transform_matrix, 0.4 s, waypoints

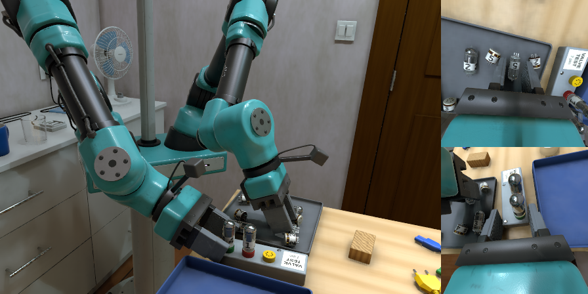R 745 -88 923, 64 65 -41, 72 -70 0, 49. L 727 46 919, 33 31 -89, 68 -73 0, 31. Camera 1161 -317 1253, -84 43 -34, 45 89 4
right matrix: 0.283 0.716 0.639 0.745 0.296 -0.698 0.652 -0.088 0.912 0.004 -0.409 0.923; gripper: 0.049
left matrix: 0.653 0.682 0.329 0.727 0.607 -0.731 0.311 0.046 0.453 -0.003 -0.892 0.919; gripper: 0.031

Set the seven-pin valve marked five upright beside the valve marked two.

right matrix: 0.284 0.715 0.639 0.745 0.295 -0.699 0.651 -0.088 0.912 0.004 -0.409 0.924; gripper: 0.039
left matrix: 0.653 0.682 0.330 0.727 0.607 -0.732 0.310 0.046 0.452 -0.002 -0.892 0.917; gripper: 0.000
